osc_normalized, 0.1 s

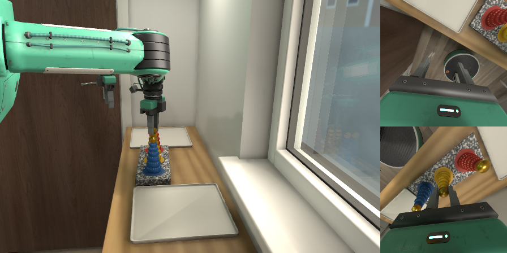R 561 164 150, 0 1 -100, 65 76 1, 25. L 430 415 202, 0 0 -100, 9 -100 0, 70. Base. Camera 304 -922 516, 33 89 -30, 94 -34 2

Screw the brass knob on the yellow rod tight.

[-0.003, 0.002, -0.001, -0.012, 0.005, -0.363, 0.69, 0.000, 0.000, 0.000, 0.000, 0.000, 0.000, -0.27, 0.000, 0.000, 0.000]
